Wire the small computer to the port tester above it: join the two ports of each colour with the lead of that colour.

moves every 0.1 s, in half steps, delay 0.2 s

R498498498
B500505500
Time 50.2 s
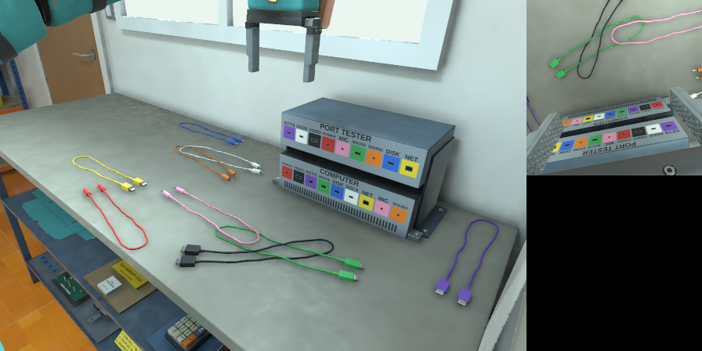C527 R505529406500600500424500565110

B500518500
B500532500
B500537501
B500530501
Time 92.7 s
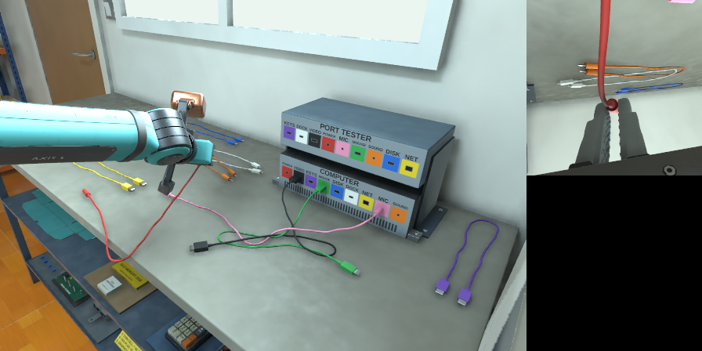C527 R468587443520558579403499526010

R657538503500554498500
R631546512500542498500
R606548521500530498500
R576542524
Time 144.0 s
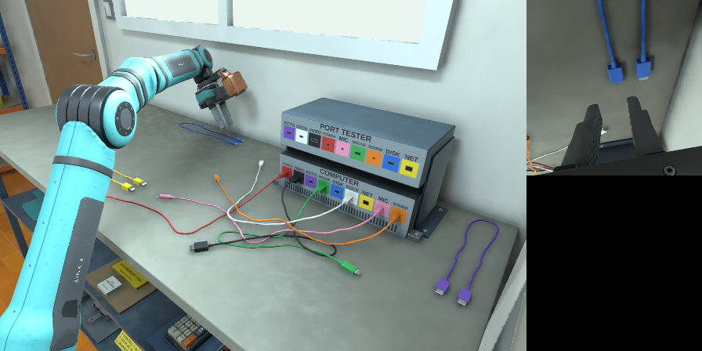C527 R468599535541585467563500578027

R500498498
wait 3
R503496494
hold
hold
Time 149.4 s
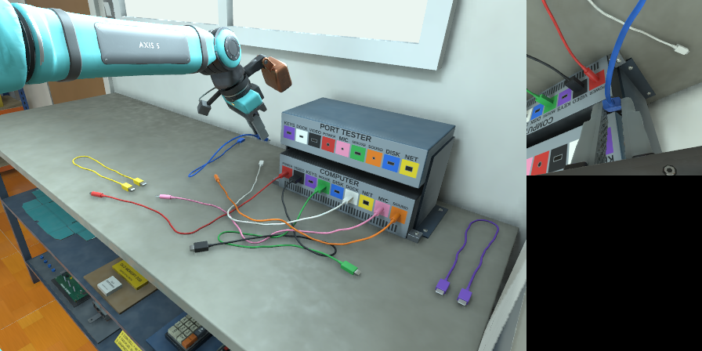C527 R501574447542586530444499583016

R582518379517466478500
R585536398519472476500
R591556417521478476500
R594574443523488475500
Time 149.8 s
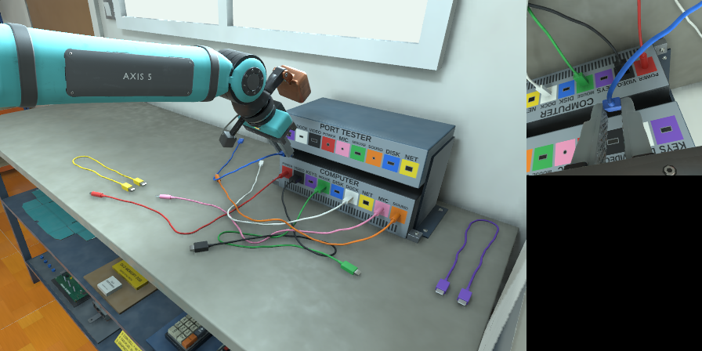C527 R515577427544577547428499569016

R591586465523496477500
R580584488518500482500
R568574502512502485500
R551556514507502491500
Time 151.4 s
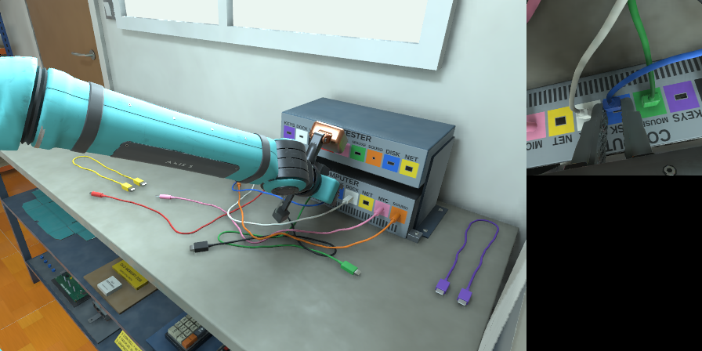C527 R537599423552560560424500565016

hold
R500496502
R502496502
R503498504
R505498507
R509498511
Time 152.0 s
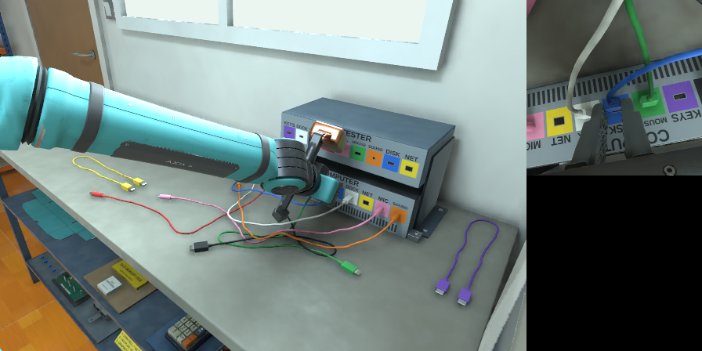C527 R537599424552560560424500565016

R510498513
R509498511
hold
hold
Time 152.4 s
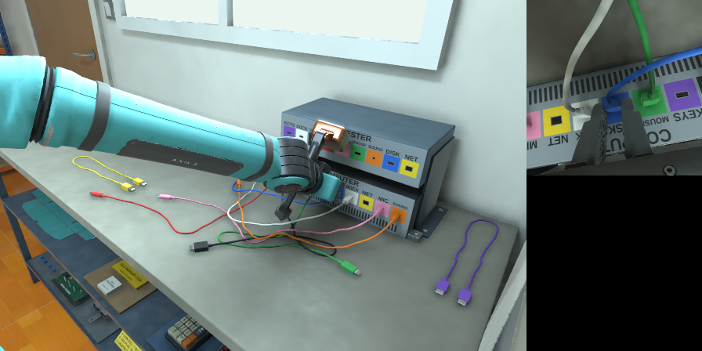C527 R539599425552560560424500565016

hold
hold
R505498507
R509498511
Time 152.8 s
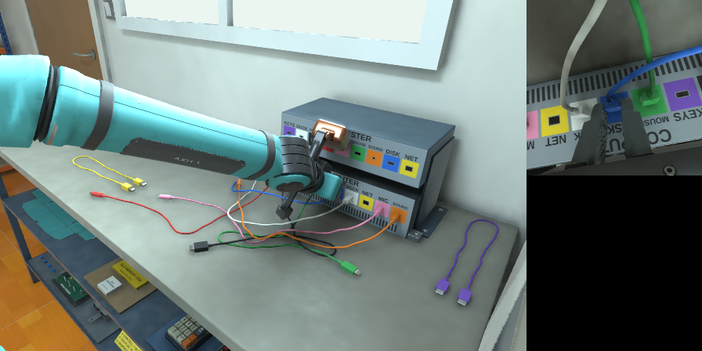C527 R539599426552560560424500565016

R512498514
R512498516
hold
R509500511
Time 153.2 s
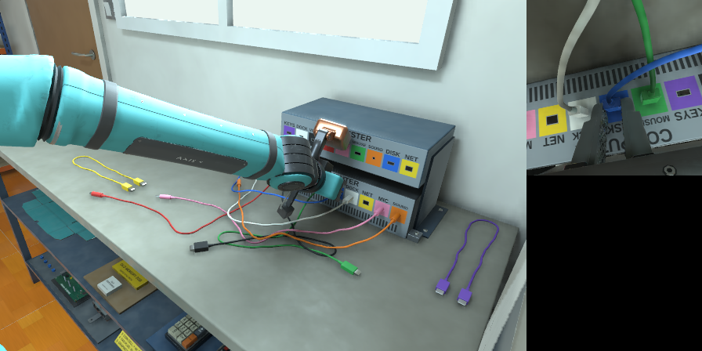C527 R540599427552560561424500565016

hold
hold
R505504507
R503504504
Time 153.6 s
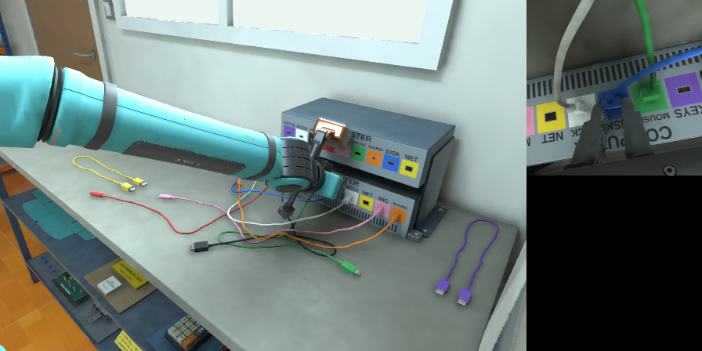C527 R540598427554558561424501565016

R500506500
R498506498495498505500
R496504498
R496506498
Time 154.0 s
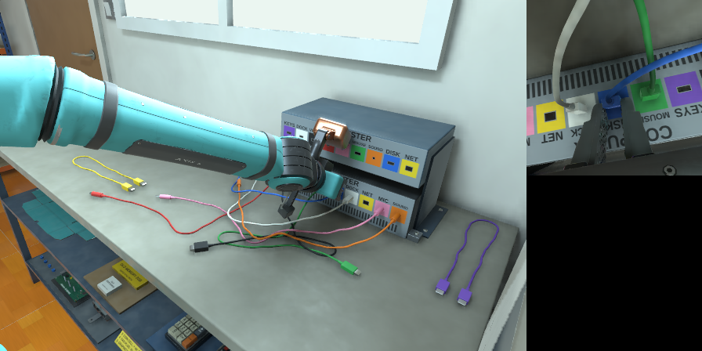C527 R540598427553558562424500565015

hold
hold
R498502498498500502500
R500498500500500500510
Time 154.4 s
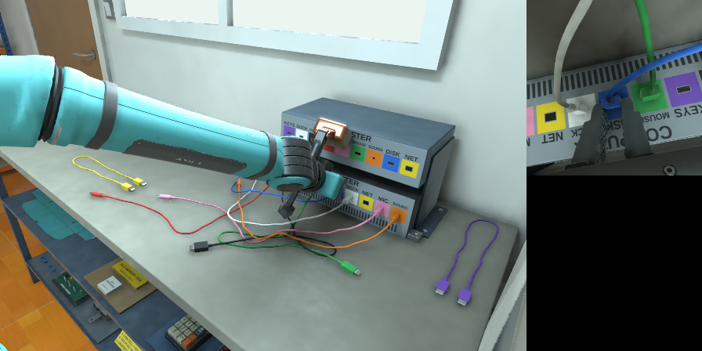C527 R540598427553558561424500565015

R500498500500500500505
hold
R498498498
R495500495
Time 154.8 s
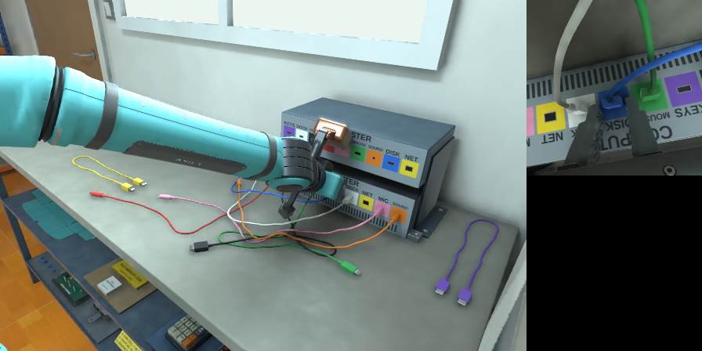C527 R540598427553558562424500565020

R480512479498500502500
R464524463496500503500
R466522464
R479512477
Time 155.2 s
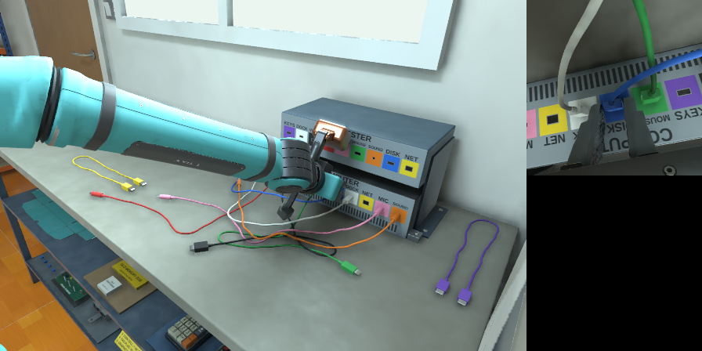C527 R538600425553559561424500565020

R491504491
hold
hold
R498498498500500500488
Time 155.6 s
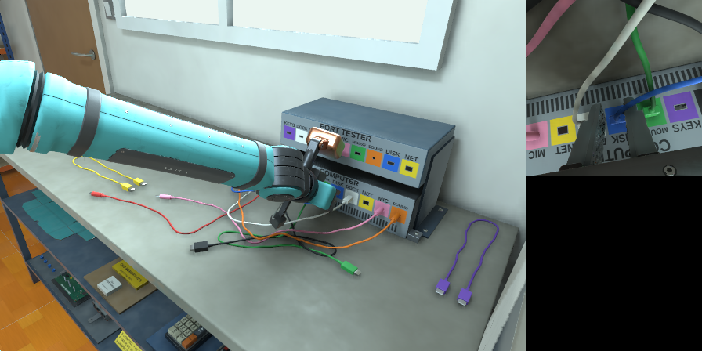C527 R536602422552560560424500565020

hold
hold
hold
hold
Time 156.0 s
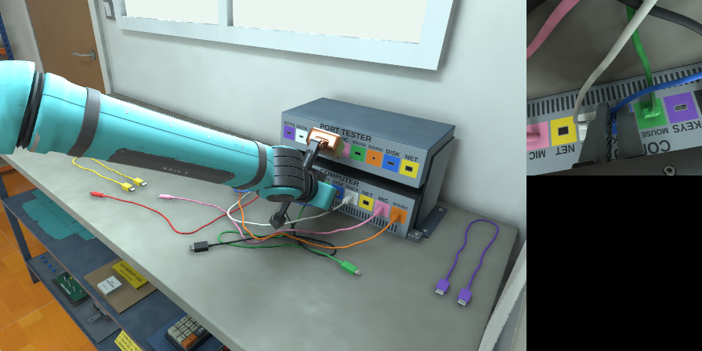C527 R536602422552560560424500565007

hold
R505496507
R512496516
R517498522
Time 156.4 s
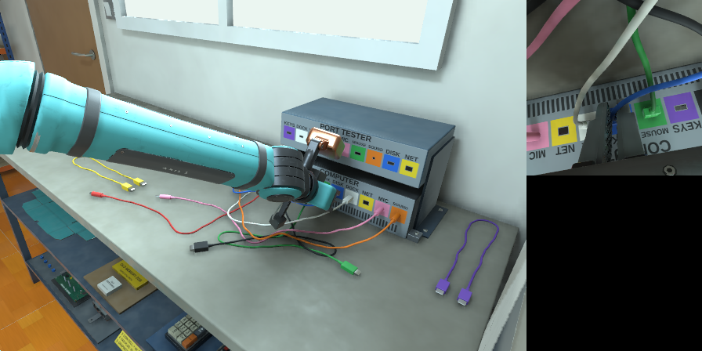C527 R536602422552560560424500565007

R517498522
R518498520500500500500
hold
hold
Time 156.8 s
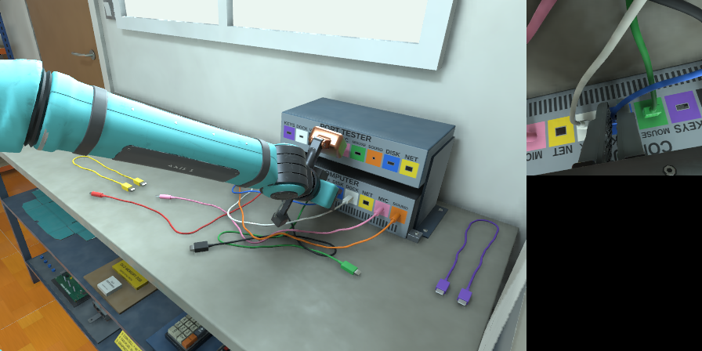C527 R537602423551561560424500565007

hold
R509496511
R503496504
R498496500
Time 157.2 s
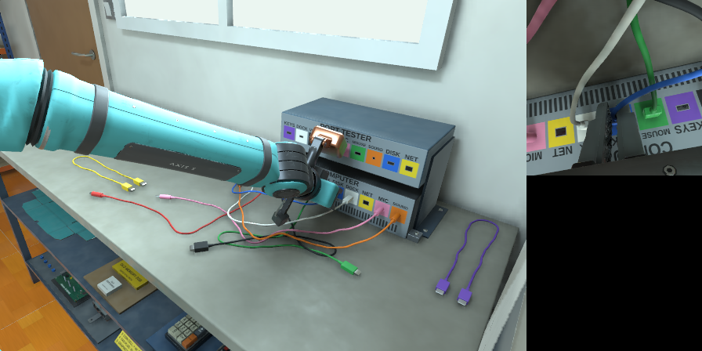C527 R537602423551562559424500565007

R496496498
hold
hold
hold
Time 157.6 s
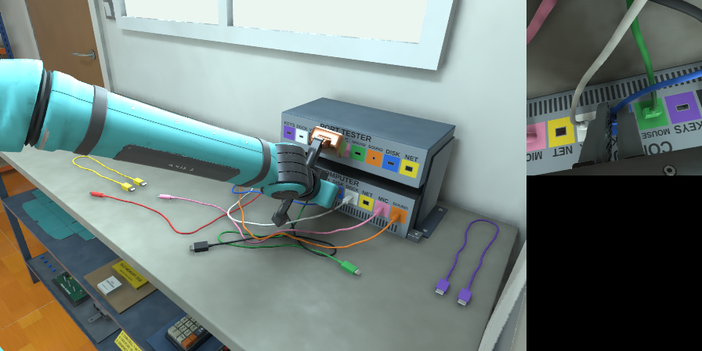C527 R537602423552561560424500565007

R496496500502500498518
hold
R498498498500500500500
R498498498
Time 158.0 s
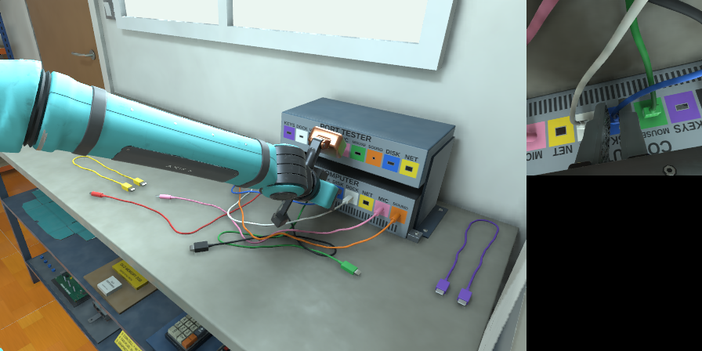C527 R536602423552560560424500565025

R491486495
R475462487498500502500
R452442484496502503500
R425434487491504507500
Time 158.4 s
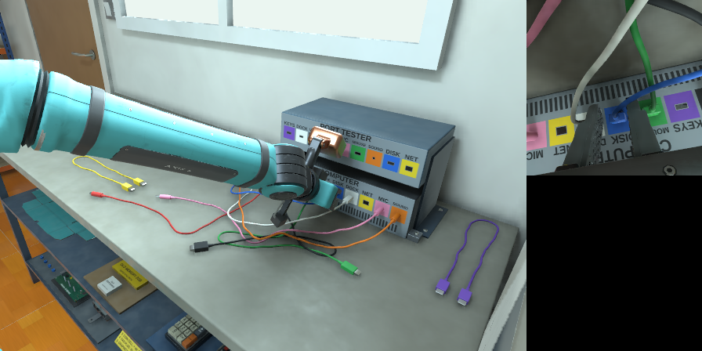C527 R535600422552561560424500565025

R401440500486504512500
R383452514482506518500
R370466524477510521500
R359478535477516523500
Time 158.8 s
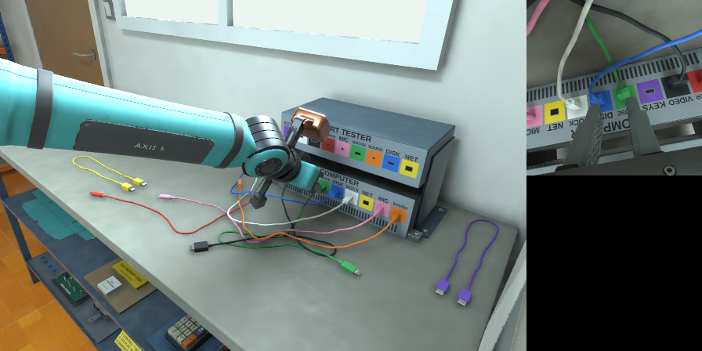C527 R518590422548569554426500567025

R352488542477522521500
R351494548481528520500
R353500550486534516500
R354502552490540515500
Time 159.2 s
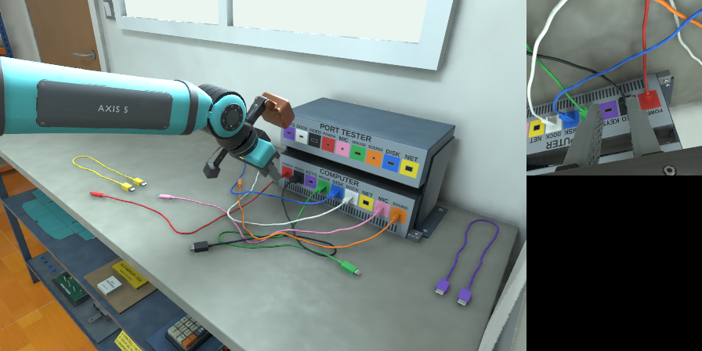C527 R497588428545580540433500574025

R354506554495544511500
R358508555497548508500
R358510557497552506500
R356510559500556504500
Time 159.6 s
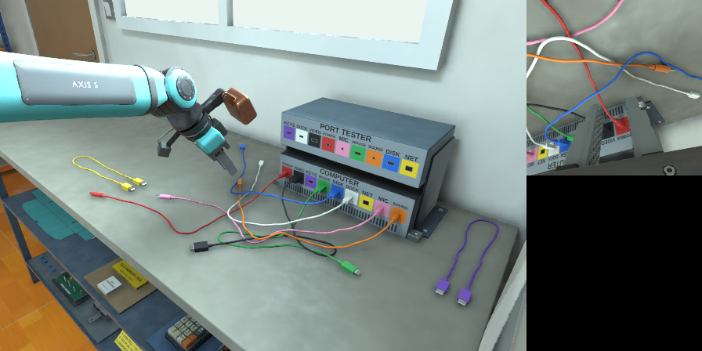C527 R474589436547584525453500588025

R351512560500562504500
R347512562500568504500
R347512562500572502500
R345512561500576502500
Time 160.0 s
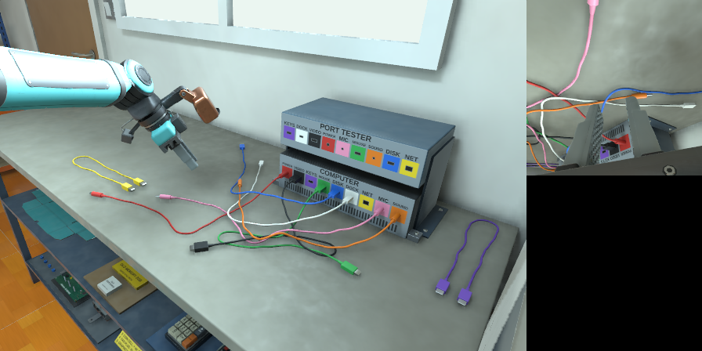C527 R447591447552585505491499600025

R347512562498580500500
R354516558498580500500
R371526552498572502500
R398536540498558502500
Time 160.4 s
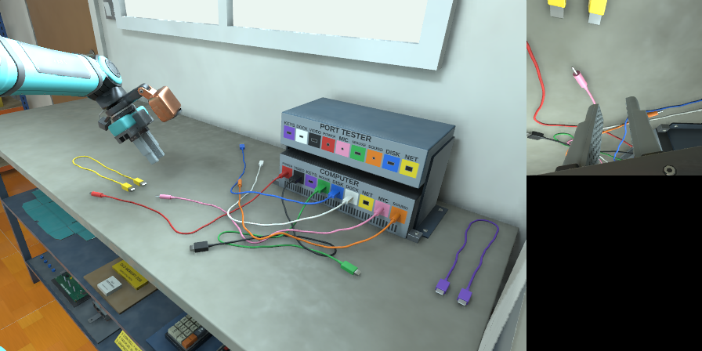C527 R423593457550585483534499594025

R431538524498540502500
R462528511
hold
hold
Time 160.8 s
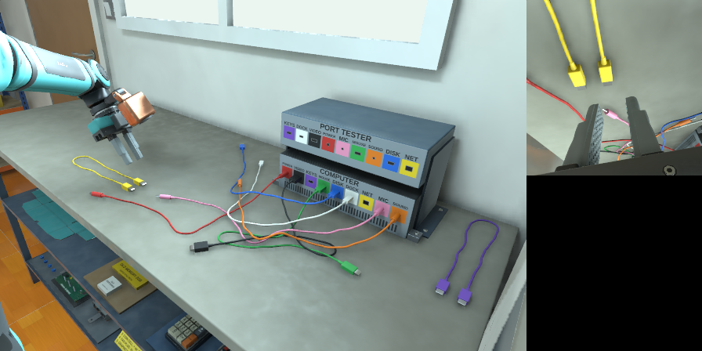C527 R412598461546584472553499585025

hold
hold
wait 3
R502498496
hold
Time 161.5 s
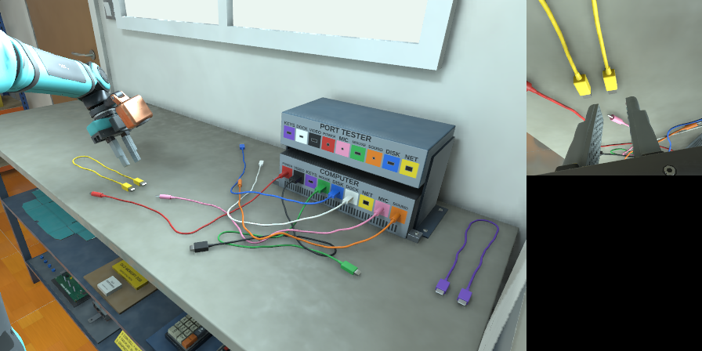C527 R411599462545585471554500584025

hold
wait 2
R502502496493502491500
R505506493486506480500
R507514491480508469500
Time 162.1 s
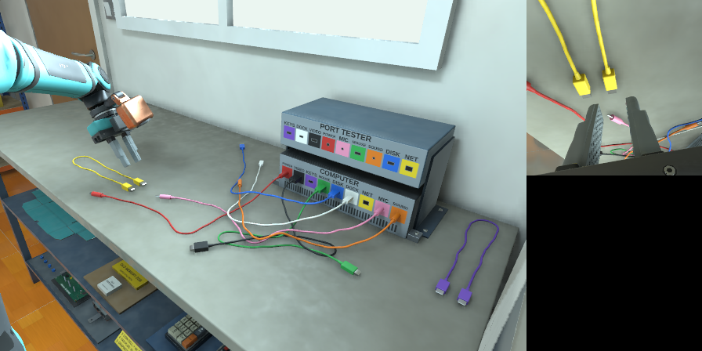C527 R412599461545585471554500584025

R509520491474508465500
R509522489474508463500
R509526491474508465500
R507532491481506475500
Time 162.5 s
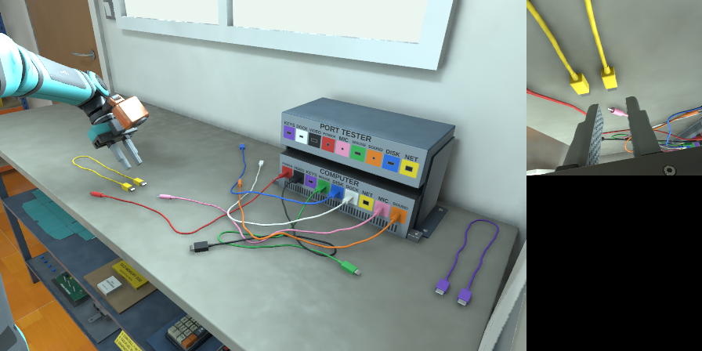C527 R413602460556572460558500582025

R505540493488504484500
R503536494
R500530496
R500518498
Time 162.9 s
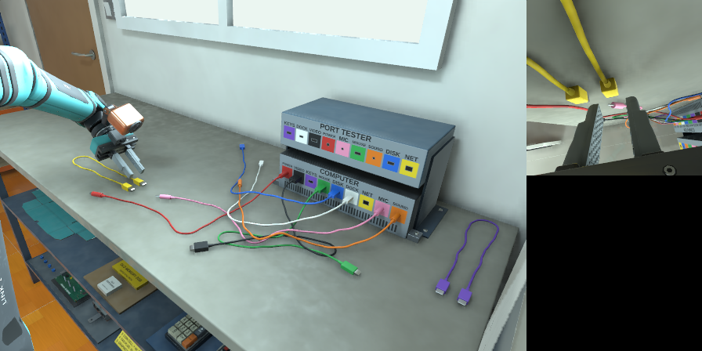C527 R414608460564559451560500580025

hold
hold
hold
R500498498500500500475
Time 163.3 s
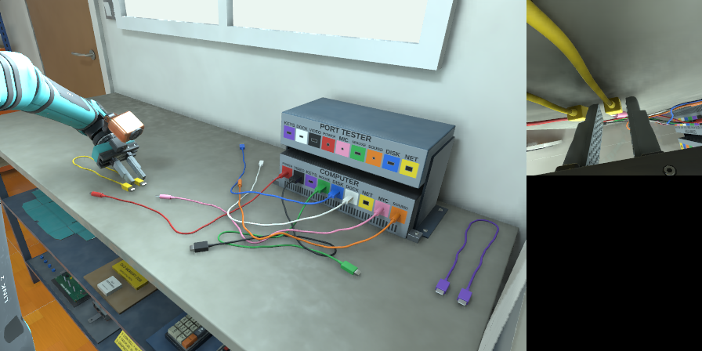C527 R414611459565558451560500580025

hold
hold
hold
R500492498
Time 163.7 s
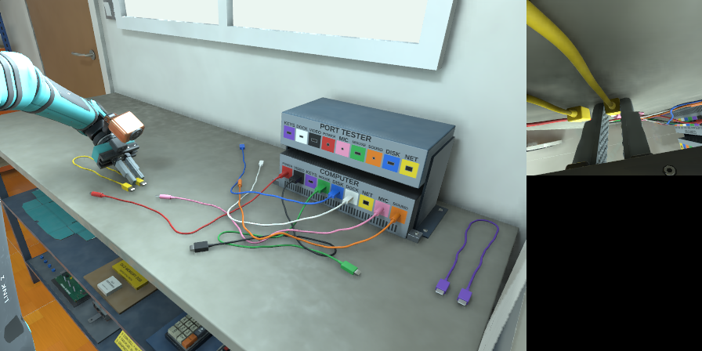C527 R414611460565558451560500580014

R500484498
R500468498
R500454496
R500446496
R500444496
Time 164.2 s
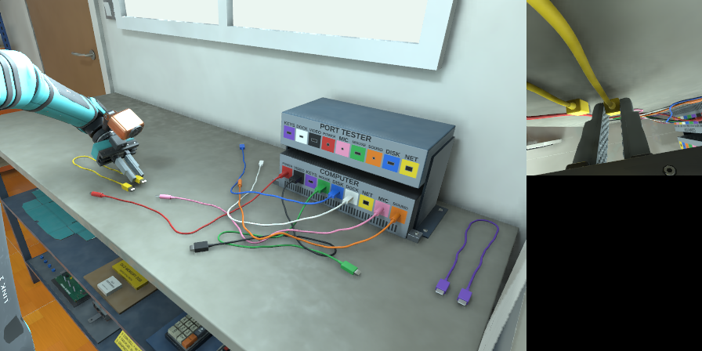C527 R414606460565558451560500580014

R500456498
R500472498
hold
hold
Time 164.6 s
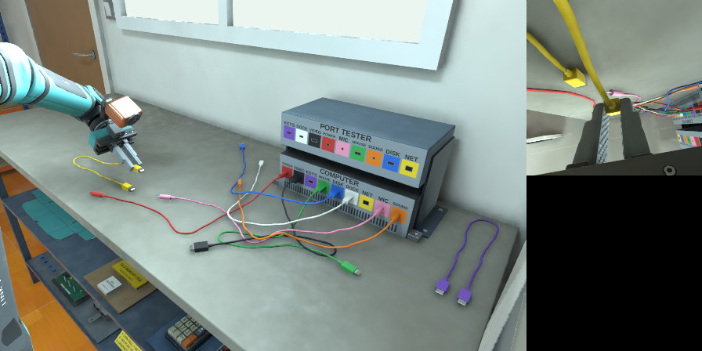C527 R414600459565558451560500580014

hold
hold
R516474488504490502500
R535450478505476507500
R565426460507456511500
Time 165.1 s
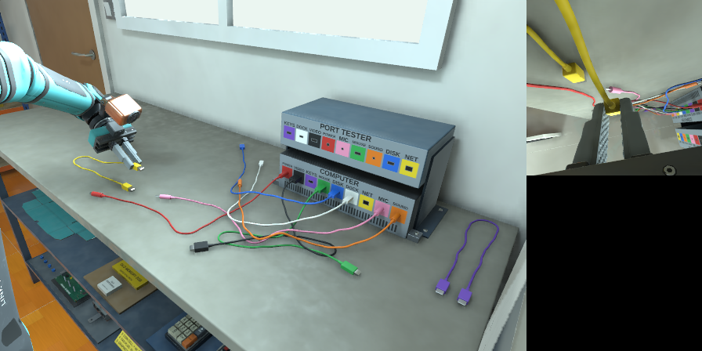C527 R414599459565558452560500580014

R590418445508440515500
R607420435508428517500
R615424432508422519500
R623430433506420519500
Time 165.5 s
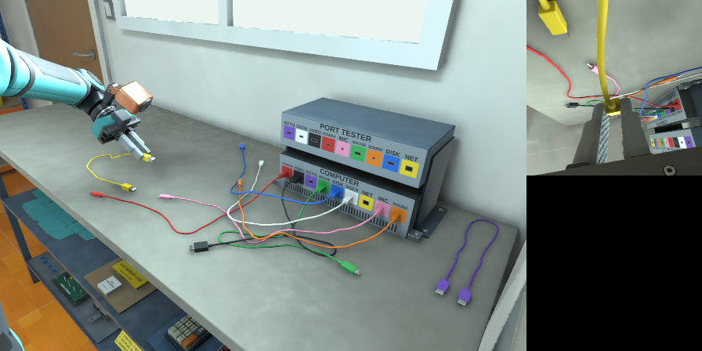C527 R430586451571567478529501596014

R629436437504420517500
R630446446502424512500
R629456452501430508500
R630466462501438506500
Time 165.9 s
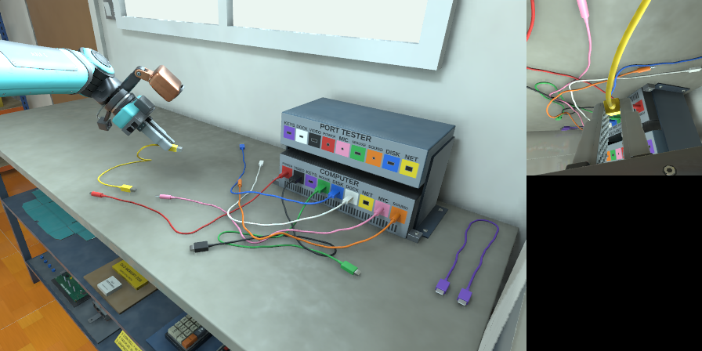C527 R448577442567574506490501600014

R631476468502444502500
R634484474502448500500
R640492479502452496500
R643500482505456495500
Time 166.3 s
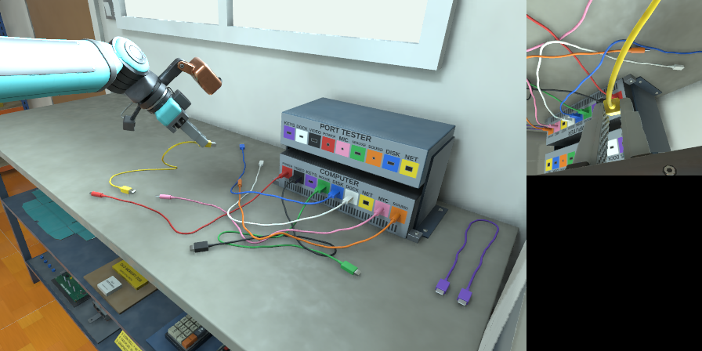C527 R470573437559576527458500591014

R650510478505460493500
R651518468507464491500
R650524458507470491500
R646532446509476489500
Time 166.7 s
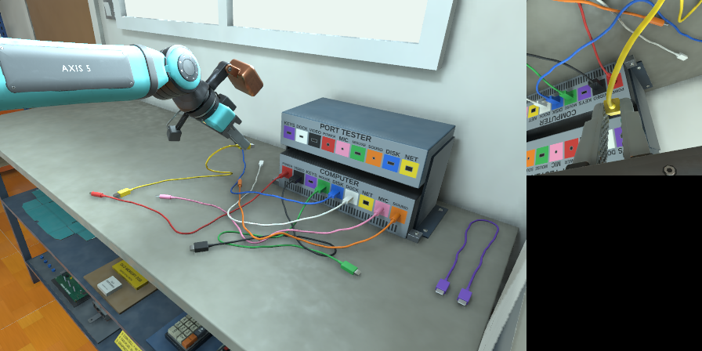C527 R493574434552574543437500578014

R641540435509482489500
R636546426510486487500
R631552418512490487500
R627556415512494487500
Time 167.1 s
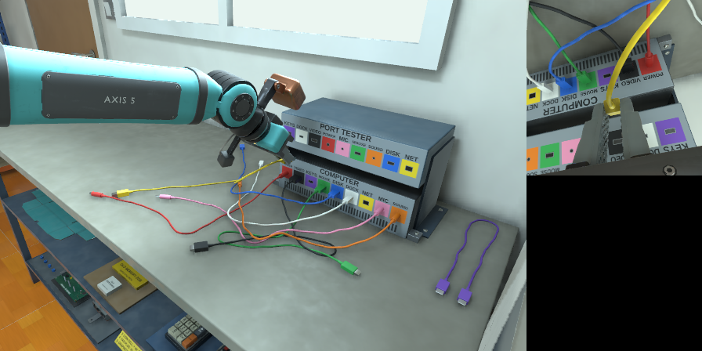C527 R517581425550569553427499569014

R621560418511496489500
R614562430509496491500
R601558450507498491500
R584552470505498493500
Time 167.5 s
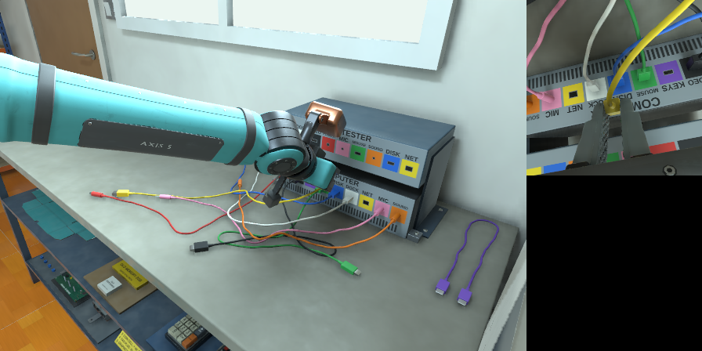C527 R537590413551562559425499566014

R562542490
R542532501
R522518505
R508506503500500498500
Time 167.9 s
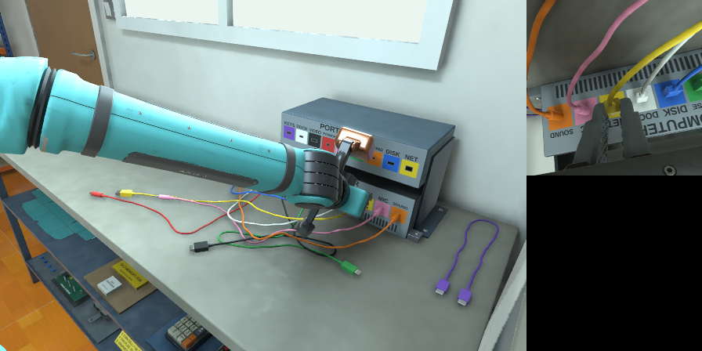C527 R549599410552559561424500565014

R500500502
hold
hold
hold
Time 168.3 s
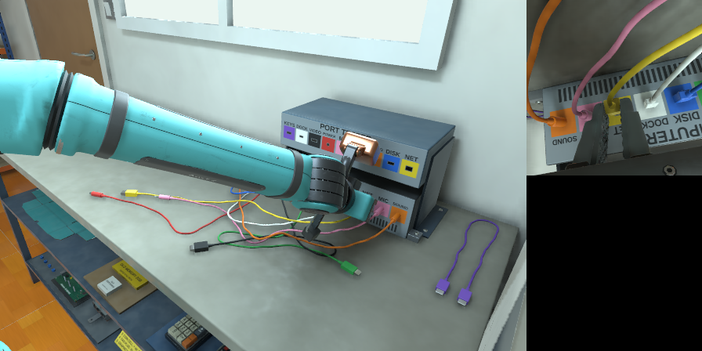C527 R551600410553559561424500565014

hold
hold
R496496501
hold
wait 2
